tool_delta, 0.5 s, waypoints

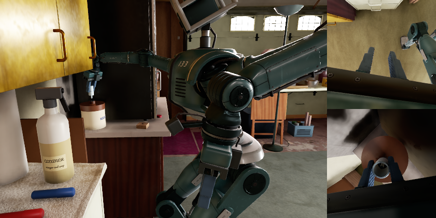R -456 222 1404, -30 94 17, 49 0 87, 29. L 77 273 394, -17 99 4, 23 0 97, 32. Base. Camera 462, 0 24 97, 100 1 0

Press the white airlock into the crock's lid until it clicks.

R494500515500500500471 L500500500 B500500500
